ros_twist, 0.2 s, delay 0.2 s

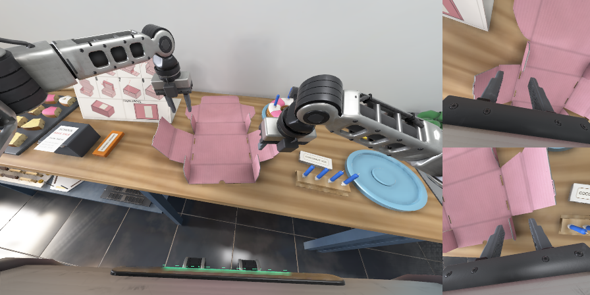R 393 -132 133, 31 7 -95, 5 -100 -6, 46. L 554 160 136, 4 -6 -100, 5 -100 6, 47. Base. Head 2 52. Camera 115 2 474, 62 2 -79, 3 -100 0

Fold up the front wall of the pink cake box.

right_twist: {linear: {x: -0.002, y: 0.037, z: -0.076}, angular: {x: 0.01, y: -0.30, z: 0.00}}
right_gripper: {position: 0.040}
left_twist: {linear: {x: 0.013, y: -0.040, z: -0.079}, angular: {x: 0.01, y: -0.04, z: 0.01}}
left_gripper: {position: 0.040}
cmd_vel: {linear: {x: 0.000, y: 0.000}, angular: {z: 0.00}}
head: {pan: 0.00, tilt: 0.00}
